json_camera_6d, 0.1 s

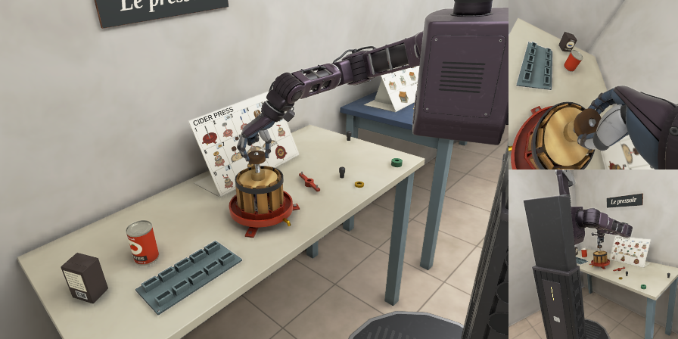R 5 -39 1090, 8 89 46, -100 8 2, 39, tips 12 12 104, 20 63 105, 5 63 105, -9 36 47, -18 35 43. Base. Camera 670, -8 -88 -47
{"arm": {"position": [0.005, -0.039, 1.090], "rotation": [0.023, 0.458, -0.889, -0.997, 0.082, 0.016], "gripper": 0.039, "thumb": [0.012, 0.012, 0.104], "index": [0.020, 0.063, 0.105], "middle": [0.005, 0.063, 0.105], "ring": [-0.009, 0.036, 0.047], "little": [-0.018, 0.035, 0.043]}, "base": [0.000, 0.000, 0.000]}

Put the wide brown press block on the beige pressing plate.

{"arm": {"position": [0.007, -0.014, 1.103], "rotation": [0.024, 0.458, -0.888, -0.997, 0.081, 0.015], "gripper": 0.024, "thumb": [0.013, 0.028, 0.102], "index": [0.019, 0.055, 0.104], "middle": [0.005, 0.055, 0.103], "ring": [-0.009, 0.036, 0.047], "little": [-0.018, 0.035, 0.043]}, "base": [0.000, 0.000, 0.000]}
